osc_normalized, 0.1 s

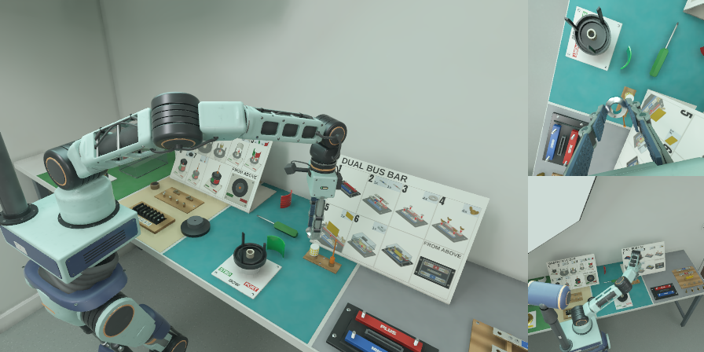R 341 -525 152, -1 -1 -100, 86 51 -1, 43. Base. Camera -368 -750 712, 76 42 -49, 51 -86 4

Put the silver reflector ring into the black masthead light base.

[-0.078, 0.111, 0.010, 0.000, 0.000, 0.000, 0.45, 0.000, 0.000, 0.000]
